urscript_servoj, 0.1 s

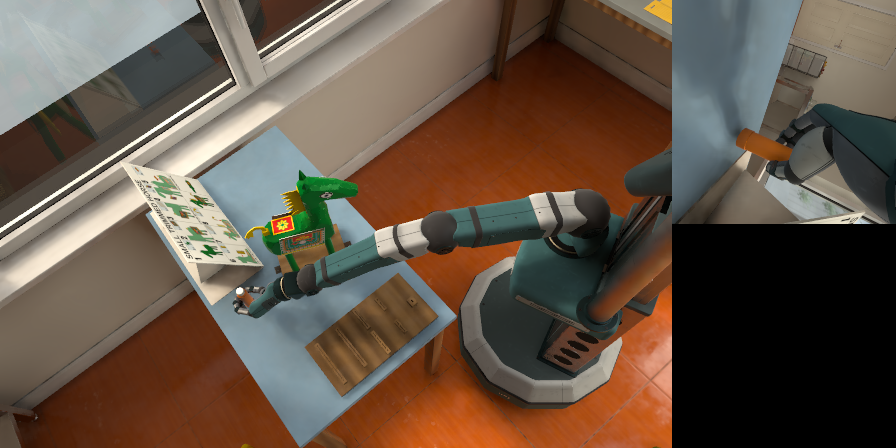R joints -39 77 41 -8 -74, 763 531 793, 90 -2 -43, 2 100 0, 21, tips 16 26 124, 21 63 126, 4 61 125. Torso joints 508. Base. Camera 123 714 2108, 35 -33 -88, -85 -51 -14
servoj([-0.6788, 1.3429, 0.7207, -0.1401, -1.2962])
rq_move(198)
set_thumb([0.016, 0.026, 0.124])
set_index([0.021, 0.063, 0.126])
set_middle([0.004, 0.061, 0.125])
set_torso([0.508])
set_base([0.000, 0.000, 0.0000])

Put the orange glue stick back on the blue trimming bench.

servoj([-0.6802, 1.3777, 0.6387, -0.0680, -1.2847])
rq_move(238)
set_thumb([0.017, 0.042, 0.120])
set_index([0.021, 0.052, 0.123])
set_middle([0.005, 0.058, 0.123])
set_base([0.000, 0.000, 0.0004])
